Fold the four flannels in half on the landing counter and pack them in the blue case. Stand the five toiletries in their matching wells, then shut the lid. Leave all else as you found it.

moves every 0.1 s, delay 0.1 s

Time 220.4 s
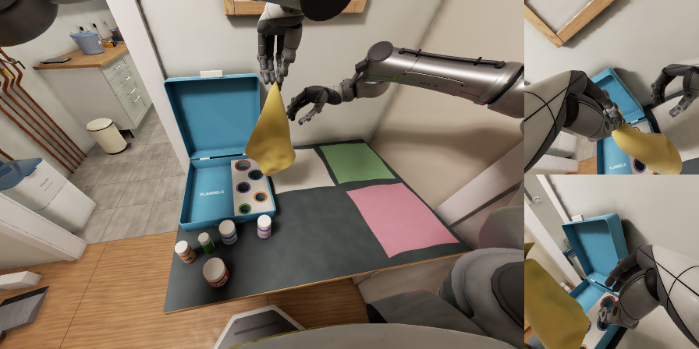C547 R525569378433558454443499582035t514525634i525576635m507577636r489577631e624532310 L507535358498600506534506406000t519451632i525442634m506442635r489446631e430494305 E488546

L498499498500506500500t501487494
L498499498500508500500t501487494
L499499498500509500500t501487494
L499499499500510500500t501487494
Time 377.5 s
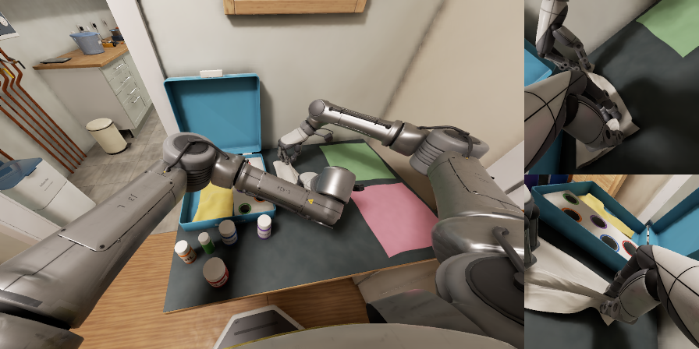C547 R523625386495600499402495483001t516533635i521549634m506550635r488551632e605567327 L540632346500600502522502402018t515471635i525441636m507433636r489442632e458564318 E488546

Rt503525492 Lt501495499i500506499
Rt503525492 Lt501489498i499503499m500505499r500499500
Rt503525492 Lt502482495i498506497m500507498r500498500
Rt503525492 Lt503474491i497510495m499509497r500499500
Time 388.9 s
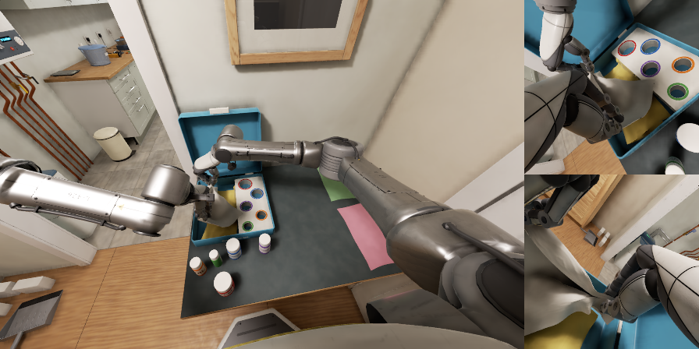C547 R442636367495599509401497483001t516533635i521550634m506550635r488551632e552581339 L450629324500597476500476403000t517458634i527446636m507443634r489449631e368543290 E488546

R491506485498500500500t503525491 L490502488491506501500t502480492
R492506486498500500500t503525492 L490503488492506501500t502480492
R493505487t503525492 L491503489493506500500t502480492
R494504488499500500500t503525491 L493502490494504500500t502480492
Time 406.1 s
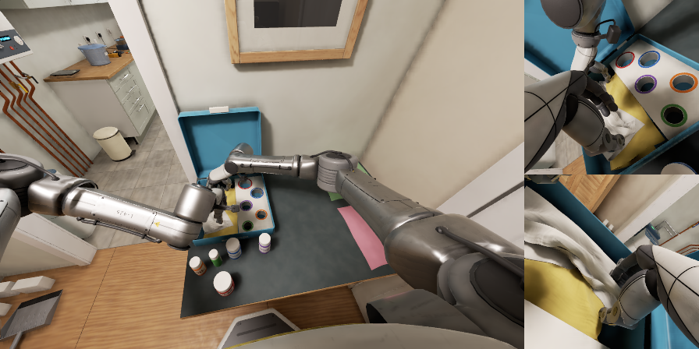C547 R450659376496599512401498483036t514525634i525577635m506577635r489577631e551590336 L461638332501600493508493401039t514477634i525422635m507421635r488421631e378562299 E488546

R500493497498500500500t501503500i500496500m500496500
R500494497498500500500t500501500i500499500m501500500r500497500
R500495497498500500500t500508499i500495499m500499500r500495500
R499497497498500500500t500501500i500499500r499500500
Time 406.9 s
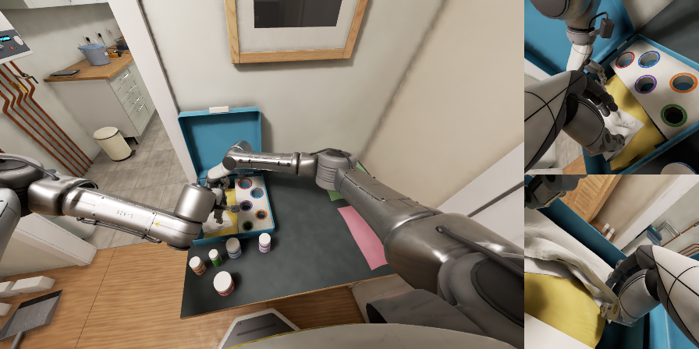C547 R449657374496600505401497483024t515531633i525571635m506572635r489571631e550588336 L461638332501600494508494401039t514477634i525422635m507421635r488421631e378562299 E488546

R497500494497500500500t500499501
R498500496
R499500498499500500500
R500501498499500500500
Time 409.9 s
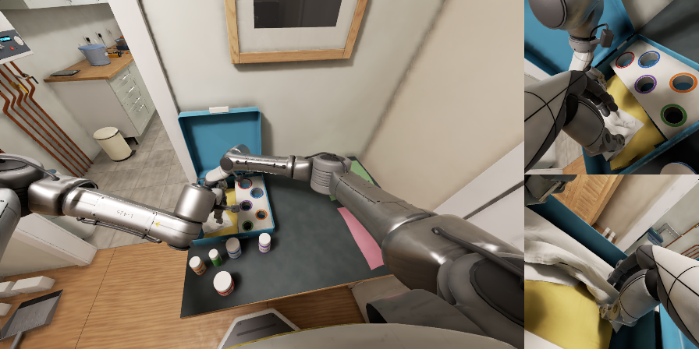C547 R446660372494600501402495483026t515529634i525572636m506572635r489573631e547591335 L461638332501600494508494401039t514477634i525422635m507421635r488421631e378562299 E488546

hold
Rt499496500i500503500m500504501r500503500
R503501499t499491499i500508499m500507500r500507500
R504501499t498486499i500512499m500510500r500509500
R504501499t497482499i500512500m500513500r500510500
R504501499t497480500i500510501m500516500r500511500
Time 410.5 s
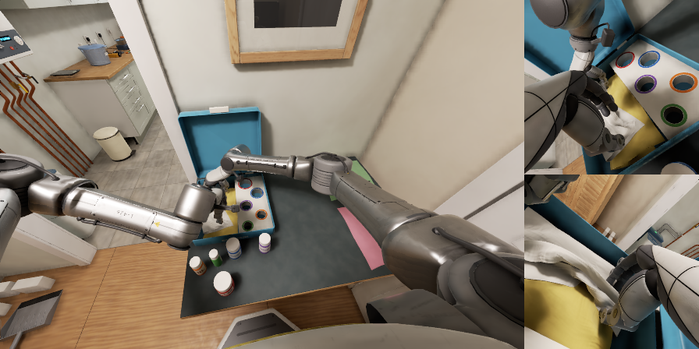C547 R447660372494600501402495483043t514522633i525582635m507580635r489581631e547591335 L461638332501600494508493401039t514477634i525422635m507421635r488421631e378562299 E488546

R505501500t497482500m500510500
R505501500t498487500i500503500m500503500
R504501499499500500500t499496500i500499500r500501500
R504502499t501511501i500495500m500497500r500496500
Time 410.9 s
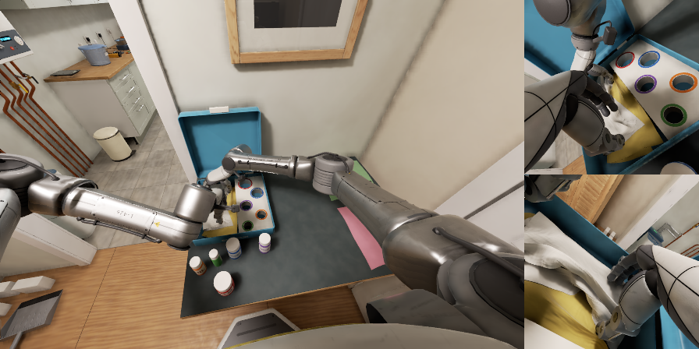C547 R448660372495600501402495483070t511505633i525590636m507592635r489590631e548591335 L461638332501600494508494401039t514477634i525422635m507421635r488421631e378562299 E488546

R505502499500500500500t501521500i500490499m500495500r500495500
R505501499t502526498i499489498m500494499
R504502499t501519498i499492499m500494499r500496500
R503502499t498489501i500510501m500504501r500505500
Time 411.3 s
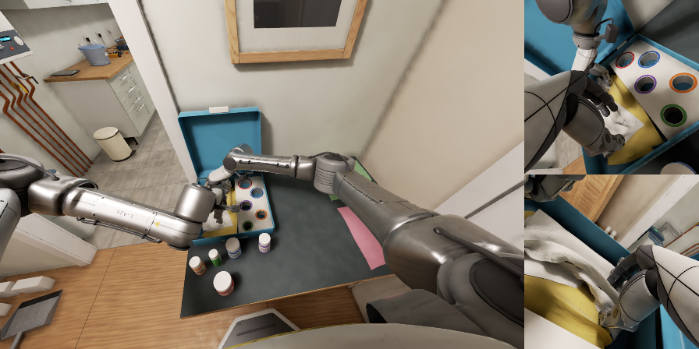C547 R449660373495600501402496483040t515526633i524578634m506586635r489585631e549591335 L461638332501600494508494401039t514477634i525422635m507421635r488421631e378562299 E488546

R503500499t496479502
R504501499t496477501
Rt497483500m500501500
Rt498488499
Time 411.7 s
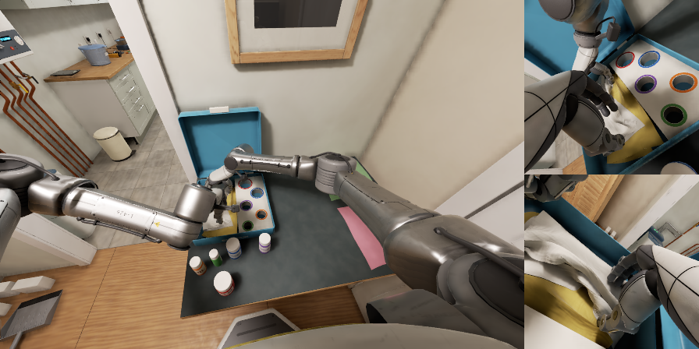C547 R450660373495600501402495483062t512511634i524589636m507590636r489590631e550591336 L461638332501600494508494401039t514477634i525422635m507421635r488421631e378562299 E488546

R502502500
Rt499495500
Rt500498500
Rt500501500
Rt500502500
Rt500503500
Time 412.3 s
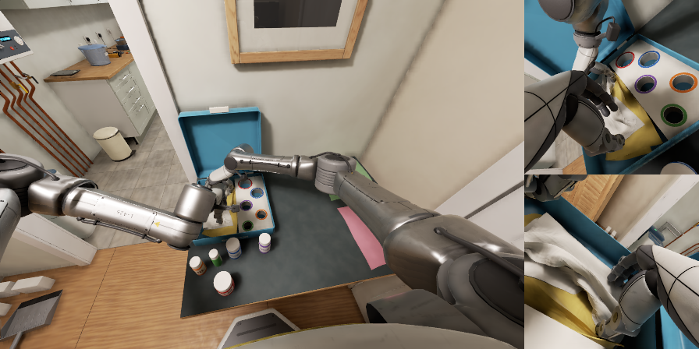C547 R450660373496600501402496483069t511505634i524590636m507590636r489590631e550591336 L461638332501600494508494401039t514477634i525422635m507421635r488421631e378562299 E488546

R500502499t501504500
R498502498t501505500
R496501498t501506501
R495501498t501506501
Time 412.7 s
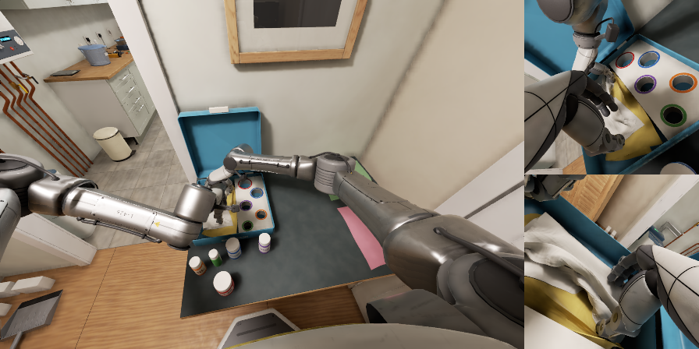C547 R449660373496600501402496483067t511506633i524590636m507590636r489590631e550591335 L461638332501600494508494401039t514477634i525422635m507421635r488421631e378562299 E488546

R494501497t501507501
R494501497t501507500
R494501497t501507500
R494501497
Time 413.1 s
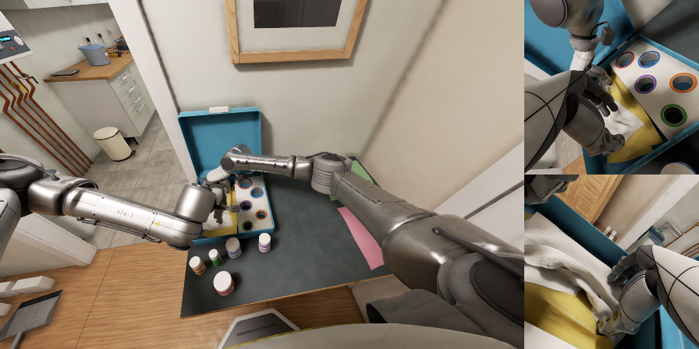C547 R447660372496600501402496483063t512511634i524590636m507590636r489590631e547591335 L461638332501600494508494401039t514477634i525422635m507421635r488421631e378562299 E488546

R494501497
R494501497
R494501497
R494501497
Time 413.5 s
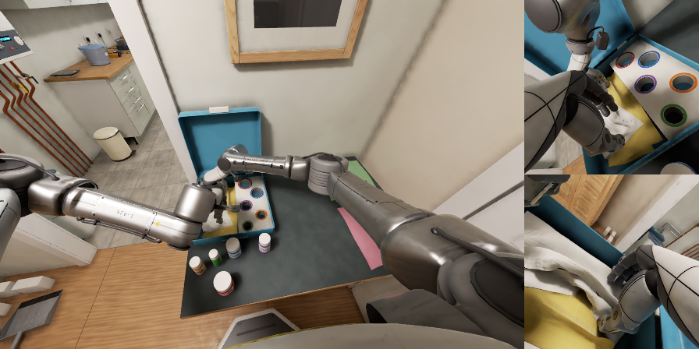C547 R444660372496600501402496483061t512512634i524590636m507590636r489590631e545591335 L461638332501600494508494401039t514477634i525422635m507421635r488421631e378562299 E488546

R495501497
R497501498
hold
Rt500502500
hold
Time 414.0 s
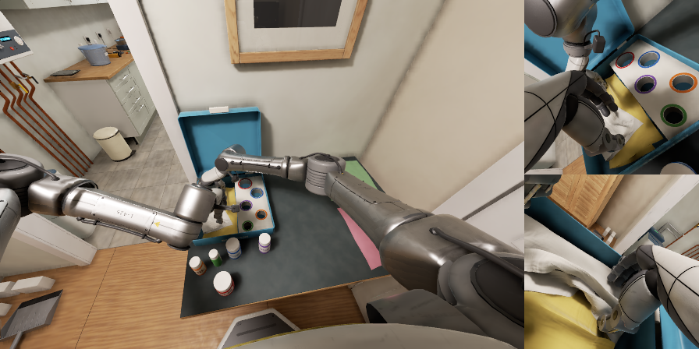C547 R442660371495600501402496483060t512513634i524590636m507589636r489590631e543591335 L461638332501600494508494401039t514477634i525422635m507421635r488421631e378562299 E488546

Rt500501500
Rt500503500i500498500m500497500r500498500
R500499498t501505500i500495500m500495500r500495500 L502498498499501500500
R501496498m500495500 L505497497499502500500
R502492498500501500500t501504500i500495500m500495500r500495500 L507496496500502500500
R503488498t500501500i500499500m500499500r500495500 L509495495500503500500
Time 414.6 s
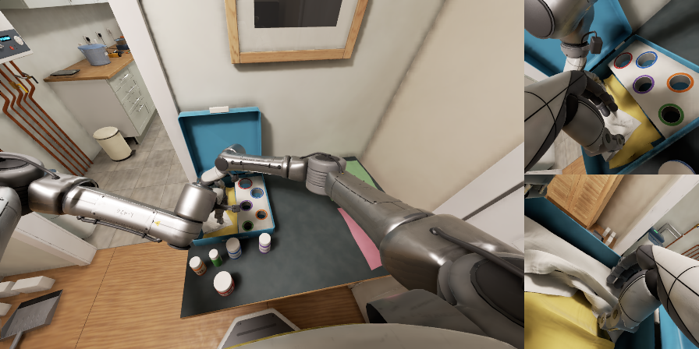C547 R442659371495600501402496483051t513517634i524585636m507584636r489586631e543591335 L463637331501600493506493400039t514477634i525422635m507421635r488421631e378561299 E488546

R503487498500500499500t500509499i500495499m500497499r500493500 L511493494500504500500
R502488497t500501500i500498500m500499500r500499500 L512493494500504500500
R502491497t500503500i500498500m500498500r500499500 L512494494500504500500
R503495497t500498500i501500500m500501500r500502500 L512495494500504500500
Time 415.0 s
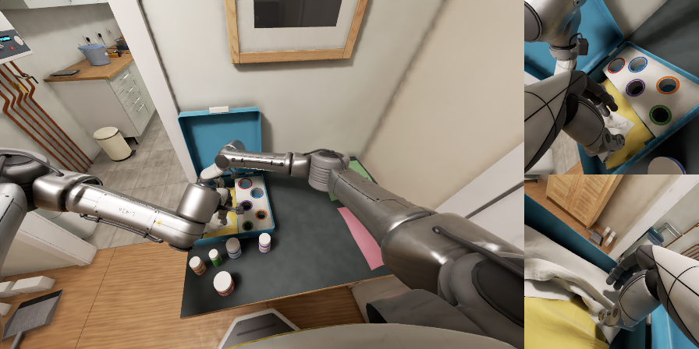C547 R443654370496600501401497483044t514521634i524581635m507581635r489581631e545589336 L467635329500600493501493400039t514477634i525422635m507421635r488421631e380561301 E488546

R503497495t500499500 L512495493500504500500
R503498493499500499500m500501500 L513495493500505500500
R503498492 L513495493500505500500
R503498491 L512495492500504500500e508495506
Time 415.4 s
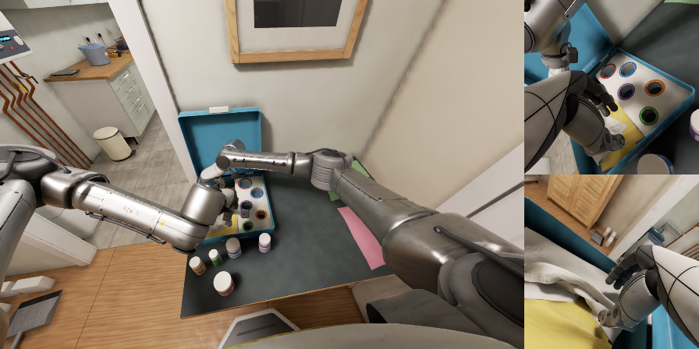C547 R444653368497600500401497483045t514520634i525581635m507582635r489582631e547588336 L472633326500600493494493400039t514477634i525422635m507421635r488421631e383560303 E488546

R503498491 L512495492500504500500
R503498491 L513496493500504500500
R503499492499500500500 L512496494500504500500
R502500494 L511496494500504500500
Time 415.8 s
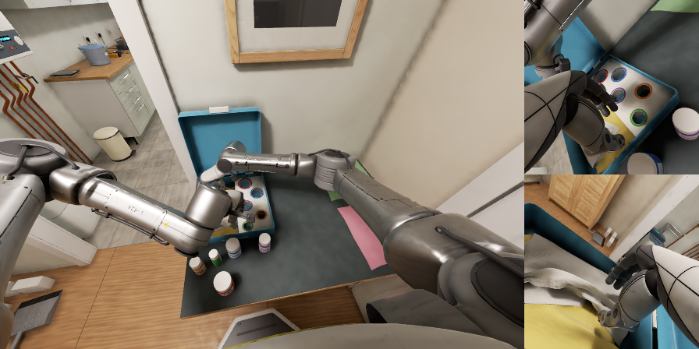C547 R445653365497600500401497483045t514520634i525581635m507582635r489582631e549589336 L477631324499600493488493401039t514477634i525422635m507421635r488421631e387559306 E488546

R502503496 L510497495500504500500
R502506497 L509498496500503500500
R501507498 L507499497500502500500
R501505498 L505499498
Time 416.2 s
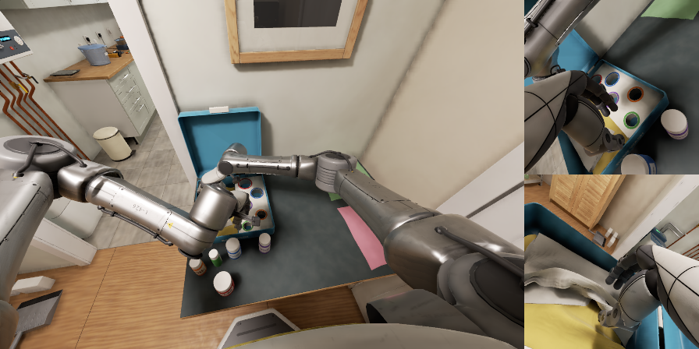C547 R446655364497600499401497483045t514520634i525581635m507582635r489582631e550590336 L481630322499600493483493402039t514477634i525422635m507421635r488421631e390559308 E488546

hold
hold
R501501499 L500499499
R501504499
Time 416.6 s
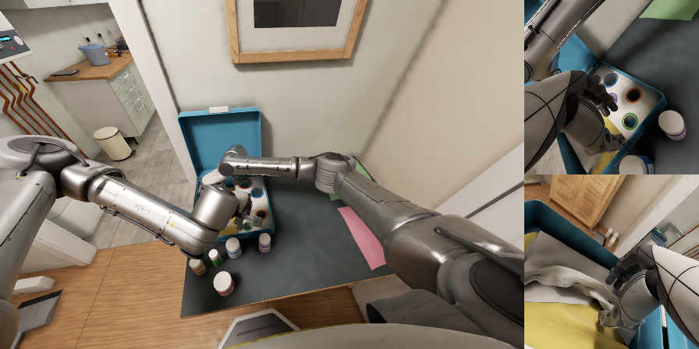C547 R446656364497600499401497483045t514520634i525581635m507582635r489582631e550591335 L482630322499600493482493402039t514477634i525422635m507421635r488421631e391559309 E488546

R501505499
R501503499
R500501499
hold
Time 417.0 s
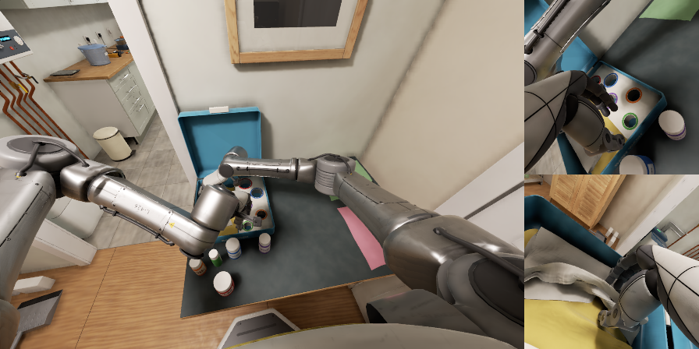C547 R446658364497600499401497483045t514520634i525581635m507582635r489582631e550592335 L482630322499600493482493402039t514477634i525422635m507421635r488421631e391559308 E488546

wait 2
Rt500503500i500497500m500496500r500496500
Rt501505500i500496500m500495500r500495500
Ri500496500m500495500r500495500
Rt501504500i500496500m500495500r500495500
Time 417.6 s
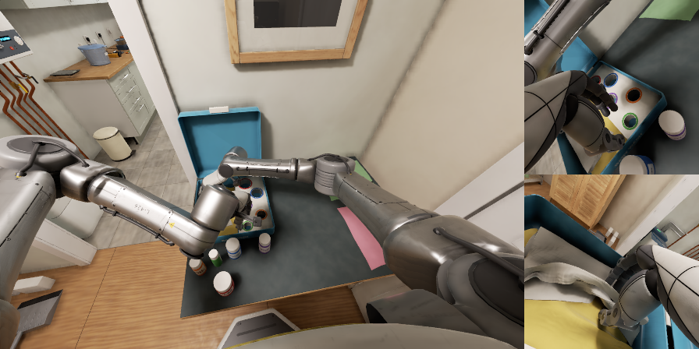C547 R446658364497600499401497483040t514523634i525579635m507579635r489579631e550592335 L482630322499600493482493402039t514477634i525422635m507421635r488421631e391559308 E488546

Rt501503500i500496500m500495500r500495500
Rt500503500i500496500m500495500r500495500
Rt501503500i500496500m500495500r500495500
Rt501503500i500496500m500495500r500495500
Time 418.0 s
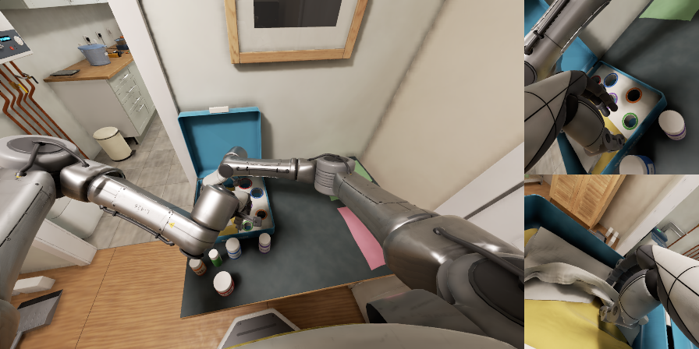C547 R446658364497600499401497483030t515527634i525574635m507573635r489572631e550592335 L482630322499600493482493402039t514477634i525422635m507421635r488421631e391559308 E488546

Rt501504500i500496500m500495500r500495500
Ri500496500m500495500r500495500
Rt501504500i500496500m500495500r500495500
Rt501504500i500496500m500495500r500495500
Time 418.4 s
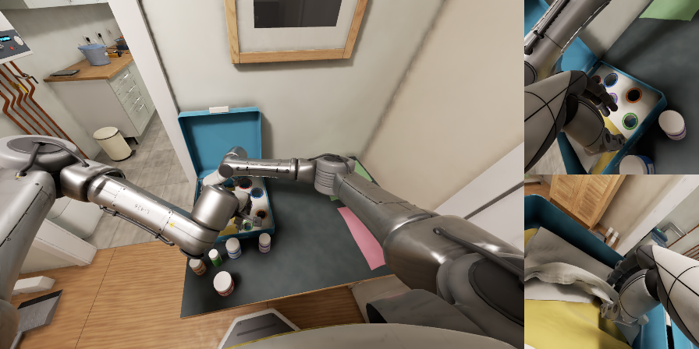C547 R446658364497600499401497483020t515531634i525568635m507566635r489566632e550592335 L482630322499600493482493402039t514477634i525422635m507421635r488421631e391559308 E488546

Ri500496500m500495500r500494500
Rt501504500i500496500m500494500r500494500
Rt501504500i500496500m500494499r500494500
Rt501504500i500495500m500494499r500494500
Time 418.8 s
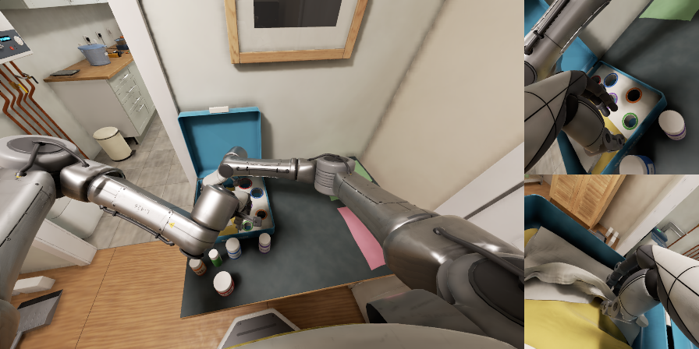C547 R446658364497600499401497483010t516535634i525563635m507560636r489559632e550592335 L482630322499600493482493402039t514477634i525422635m507421635r488421631e391559308 E488546

Rt501504500i499495500m500495500r500494500
Rt501504500i499495500m500495500
Rt501505500i500494500
Rt500503500i500494499
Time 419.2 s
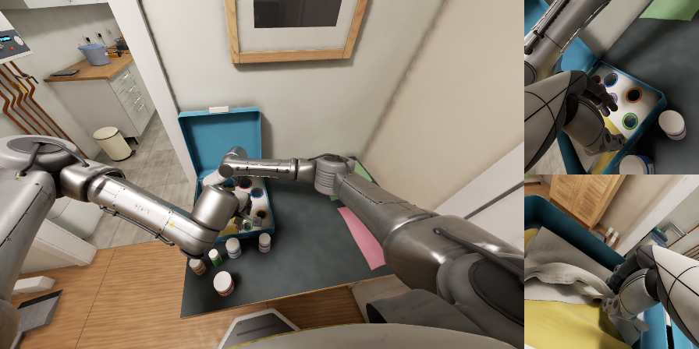C547 R446658364497600499401497483003t516537635i525559636m507555636r489552632e550592335 L482630322499600493482493402039t514477634i525422635m507421635r488421631e391559308 E488546

R501500499t501504499
Rt502514496i498493497m499494497
Rt503522493i497491496m499492496
Rt503527490i497488495m499491495
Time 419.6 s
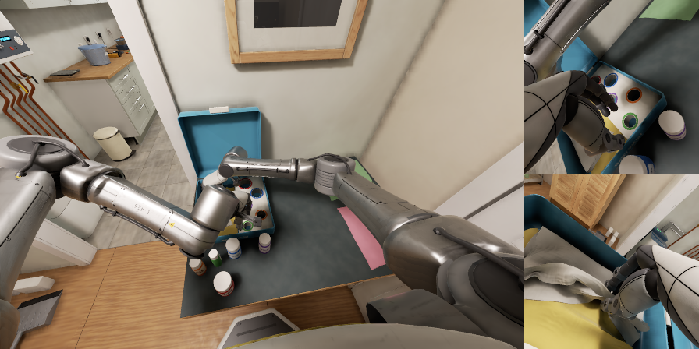C547 R446658364497600499401497483002t516537635i525555636m507554636r489551632e550592335 L482630322499600493482493402039t514477634i525422635m507421635r488421631e391559308 E488546

Rt503526490
Rt503526490
Rt503526490
Rt503526490
Rt503526490
Rt503526490
Rt503526490
Rt503526490
Rt503526490
R501499498500500499500t503526490
R501497499500500498500t503526490
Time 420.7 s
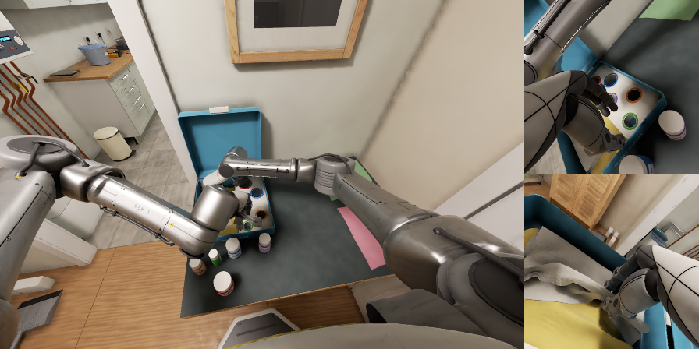C547 R446658364497600499401497483000t516538635i525554635m507554636r489551632e550592335 L482630322499600493482493402039t514477634i525422635m507421635r488421631e391559308 E488546

R502496499501501497500t503526490
R504495499501501496500t503526490
R505494500501500495500t503526490
R506494500501500494500t503526490
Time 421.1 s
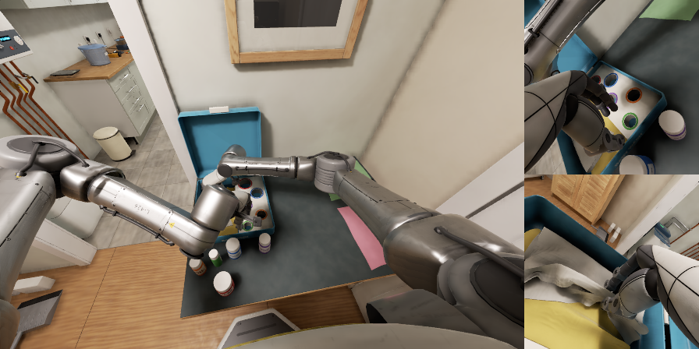C547 R447657364503600500401503484000t516538635i525554635m507554636r489551632e550590336 L482630322499600493482493402039t514477634i525422635m507421635r488421631e391559308 E488546

R506495500501500493500t503526490
R506497500502500492500t503526490e492488504
R506499499502500492500t503526490
R507499500501500492500t503526490
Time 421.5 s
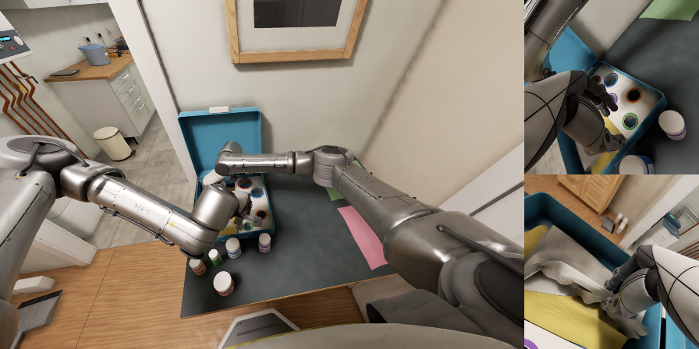C547 R450656364514599502402514484000t516538635i525554635m507554636r489551632e548586337 L482630322499600493482493402039t514477634i525422635m507421635r488421631e391559308 E488546

R507499500501500492500t503526490
R506499500501500493500t503526490
R505500500501500494500t503526490
R504500499501500496500t503526490
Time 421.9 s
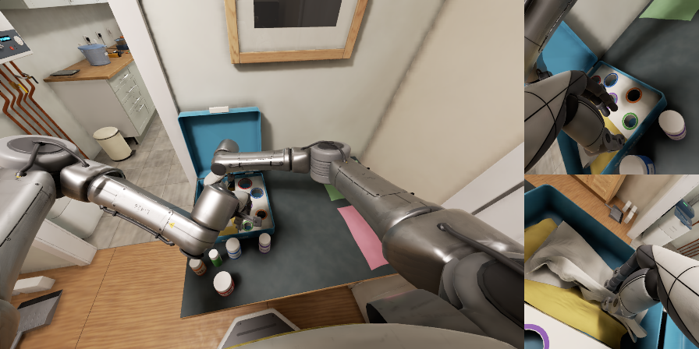C547 R453656365524597504404525485000t516538635i525554635m507554636r489551632e545583338 L482630322499600493482493402039t514477634i525422635m507421635r488421631e391559308 E488546

R503500499501500498500t503526490
R502499499t503526490
Rt503526490
Rt503526490
Rt503526490
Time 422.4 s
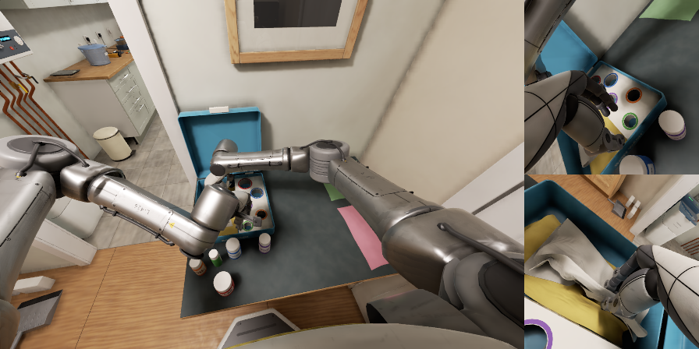C547 R454656365527596505405528485000t516538635i525554635m507554636r489551632e544582339 L482630322499600493482493402039t514477634i525422635m507421635r488421631e391559308 E488546

R500499499500499499500t503526490
R500498499500499497500t503526490
R499496498501500495500t503526490
R498495498502500493500t503526490
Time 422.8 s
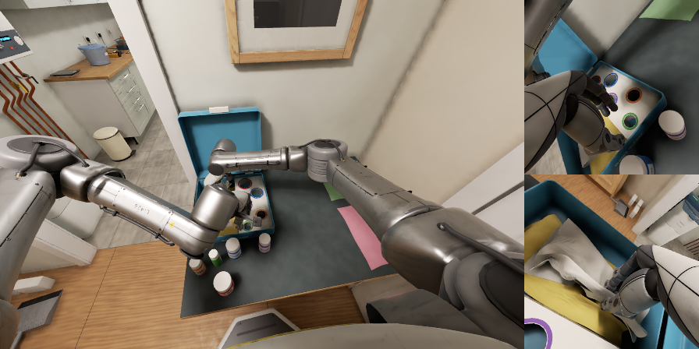C547 R454656365530595505406531484000t516538635i525554635m507554636r489551632e543581339 L482630322499600493482493402039t514477634i525422635m507421635r488421631e391559308 E488546

R498495499502500491500t503526490
R497494498501500490500t503526490
R497495498502500489500t503526490
R497497498502499489500t503526490
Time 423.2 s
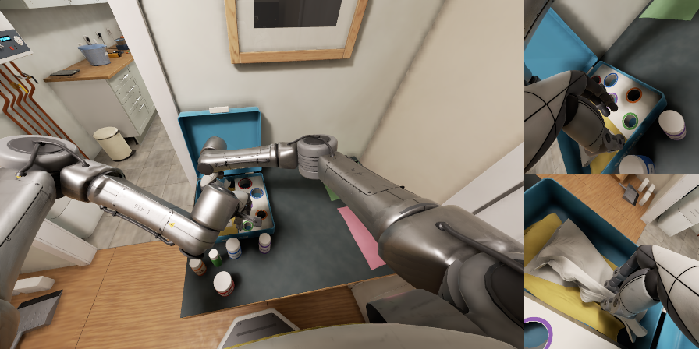C547 R453654365543590507411544485000t516538635i525554635m507554636r489551632e535578339 L482630322499600493482493402039t514477634i525422635m507421635r488421631e391559308 E488546

R498499498502499489500t503526490
R499499498502500489500t503526490
R499500498502500490500t503526490
R499500498502500491500t503526490
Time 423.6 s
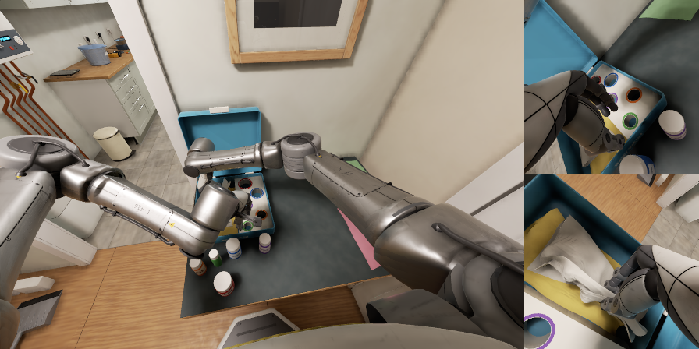C547 R453653365558581509420558486000t516538635i525554635m507554636r489551632e524575336 L482630322499600493482493402039t514477634i525422635m507421635r488421631e391559308 E488546

R500500498502500492500t503526490
R500499498501500494500t503526490
R500498499501500497500t503526490
R501499499t503526490
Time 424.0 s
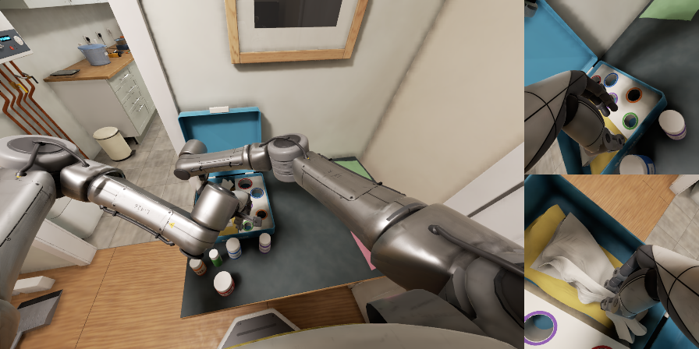C547 R453653364566574511427567487000t516538635i525554635m507554636r489551632e516574334 L482630322499600493482493402039t514477634i525422635m507421635r488421631e392559309 E488546

Rt503526490
Rt503526490
Rt503526490
Rt503526490
R501499498t503526490
R501500497t503526490
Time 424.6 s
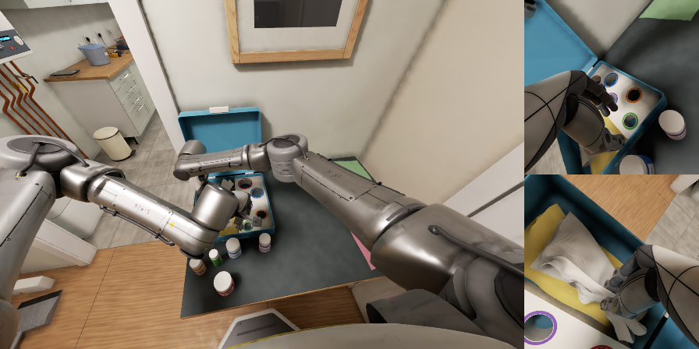C547 R453653365566574511427567487000t516538635i525554635m507554636r489551632e515574333 L482630322499600493482493402039t514477634i525422635m507421635r488421631e391559308 E488546

R501501496t503526490
R501501495t503526490
R501501495t503526490
R501502495t503526490
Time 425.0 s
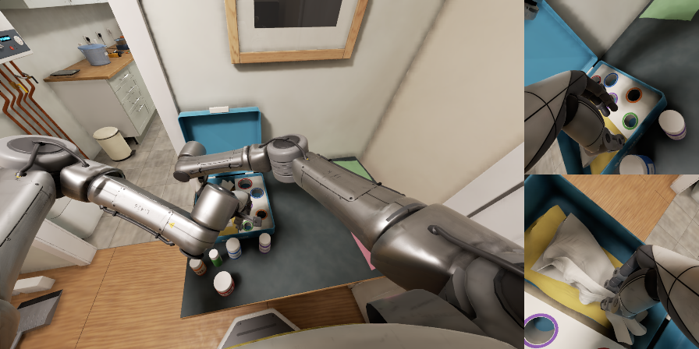C547 R453654363566574511427567487000t516538635i525554635m507554636r489551632e516575333 L482630322499600493482493402039t514477634i525422635m507421635r488421631e391559308 E488546

R500502495t503526490
R499502495500500502500t503526490
R499502494500500503500t503526490
R499501495499500503500t503526490
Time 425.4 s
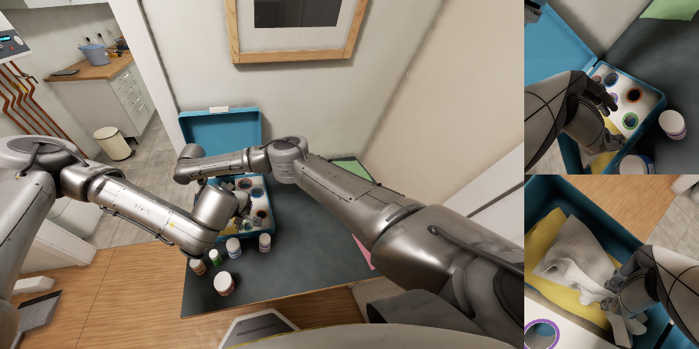C547 R452655362565575511426566487000t516538635i525554635m507554636r489551632e516576333 L482630322499600493482493402039t514477634i525422635m507421635r488421631e391559308 E488546

R498501496499500503500t503526490e499500500
R497501495500500503500t503526490
R497501495500500503500t503526490
R497500496499500504500t503526490
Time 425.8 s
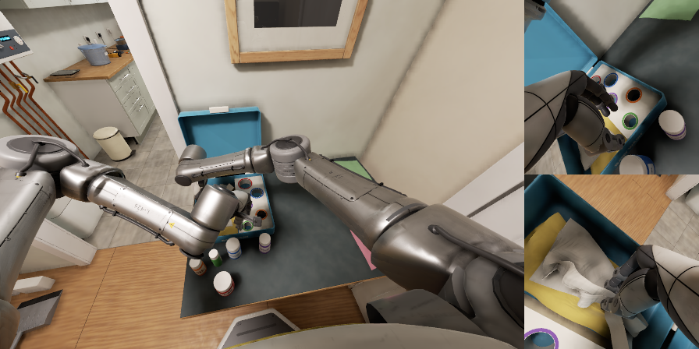C547 R450656360562578511423563487000t516538635i525554635m507554636r489551632e518575334 L482630322499600493482493402039t514477634i525422635m507421635r488421631e391559308 E488546

R498500497499500504500t503526490
R498500497499500504500t503526490
R498500497499500504500t503526490
R499499498500500503500t503526490
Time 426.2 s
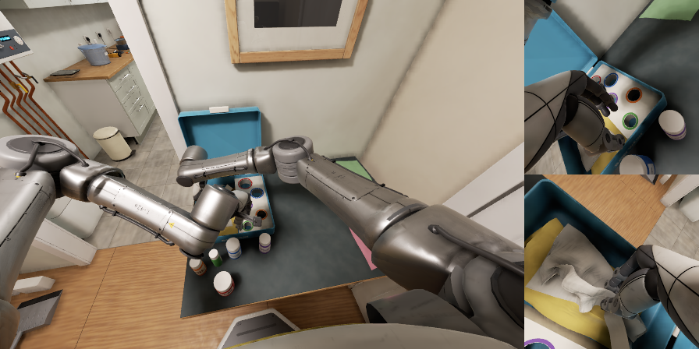C547 R449657359557581510420558486000t516538635i525554635m507554636r489551632e519577334 L482630322499600493482493402039t514477634i525422635m507421635r488421631e391559308 E488546

Rt503526490
Rt503526490
Rt503526490
Rt503526490
R501499499500500501500t503526490
R501495499500500502500t503526490 L503499496500502500500
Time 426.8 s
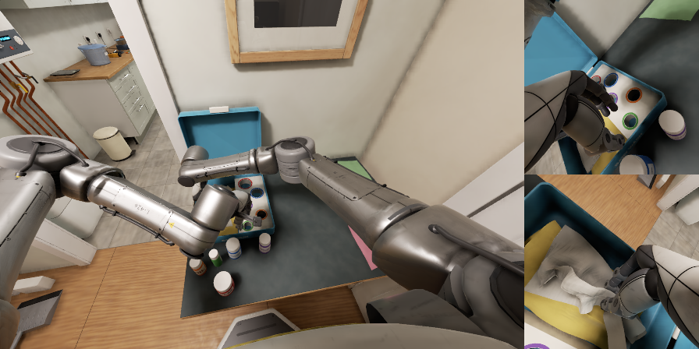C547 R448657359555583510418556486000t516538635i525554635m507554636r489551632e521577335 L482630322499600493482493402039t514477634i525422635m507421635r488421631e391559308 E488546

R502491500499500504500t503526490 L505498493501503500500
R504486501499500507500t503526490 L507497489501504500500
R506481502498501509500t503526490 L509496486501506500500
R507477502498501511500t503526490 L512495484502508500500e505499503
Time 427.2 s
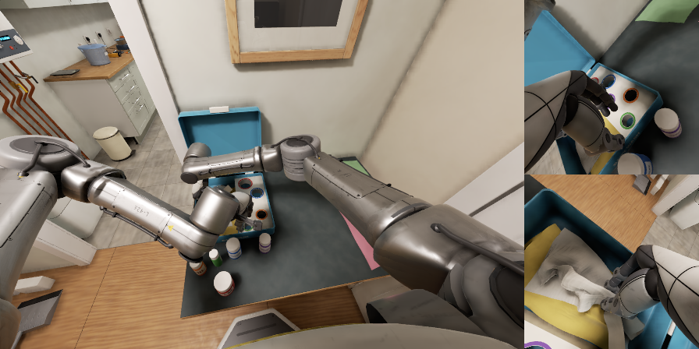C547 R448654359550586509415551485000t516538635i525554635m507554636r489551632e526576337 L484629319499600494478494403039t514477634i525422635m507421635r488421631e392559309 E488546

R507474502498500513500t503526490 L514495483503509500500e509492506
R507476502498500511500t503526490 L518495484503509499500e528450516
R506480501499500508500t503526490 L512497488501506499500e548404518
R506482500500500507500t503526490 L505497492500504500500e552404509
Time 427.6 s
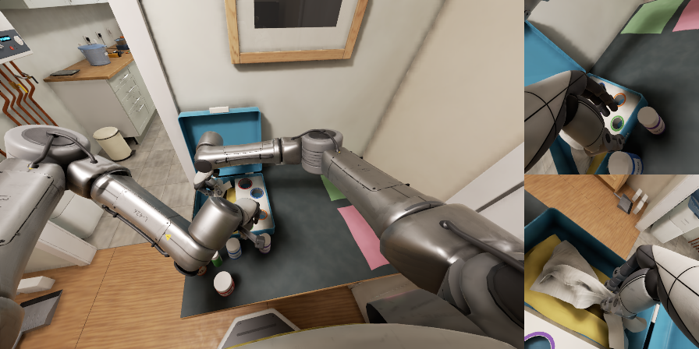C547 R450644360535594506408535485000t516538635i525554635m507554636r489551632e539574340 L489627313500600498466498406039t514477634i525422635m507421635r488420631e400551313 E488546

R506481500500500507500t503526490 L504495492500504501500e546429501
R507478501500500508500t503526490 L507495489500505500500e545447497
R508471502500500511500t503526490 L511495487500507500500e546456495
R512472502500500512500t503526490 L513496487500509500500e534473495
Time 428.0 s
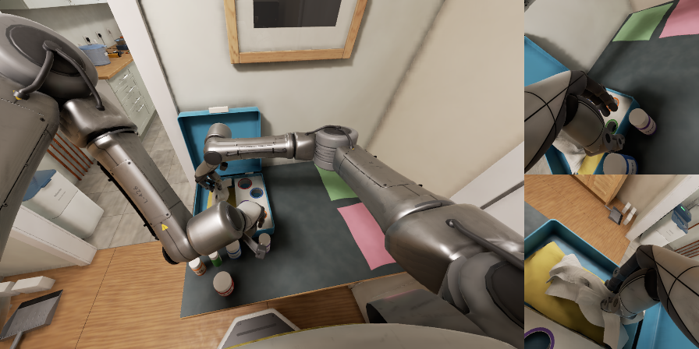C547 R451636361523597507404524485000t516538635i526554635m507554636r489551632e548572342 L492627309500600499459499409039t514477634i525422635m507421635r488420631e421518315 E488546

R515477502500499512500t503526490 L514497489501509500500
R516484503499499509500t503526490 L514498493501506500500
R519488504499500505500t503526490 L513499495500503500500
R524491504500500502500t503526490 L512500496500503500500
